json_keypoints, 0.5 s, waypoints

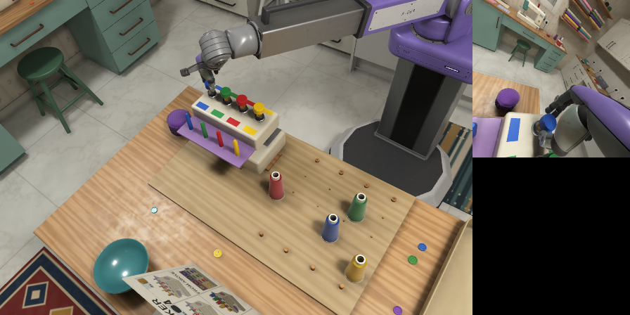R 712 -407 258, 0 1 -100, -47 -88 -1, 33, tips 15 23 122, 24 71 123, 6 71 123, -8 28 67, -17 30 58. Base. Camera 1230 266 1037, -37 -45 -81, -65 75 -11
{"arm": {"points": [711.7, -407.2, 377.6, 724.5, -383.2, 257.7, 699.5, -429.8, 257.4], "thumb": [15.4, 23.0, 122.1], "index": [24.3, 70.8, 123.4], "middle": [6.3, 70.9, 122.9], "ring": [-7.9, 28.3, 67.1], "little": [-17.1, 29.8, 57.8]}, "base": [0.0, 0.0, 0.000]}

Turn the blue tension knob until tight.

{"arm": {"points": [712.3, -405.8, 377.7, 694.9, -381.7, 257.9, 728.9, -429.2, 257.6], "thumb": [15.3, 20.5, 122.1], "index": [23.3, 74.1, 123.4], "middle": [6.3, 73.7, 122.9], "ring": [-9.0, 30.7, 77.2], "little": [-17.4, 32.1, 70.1]}, "base": [0.0, 0.2, 0.000]}
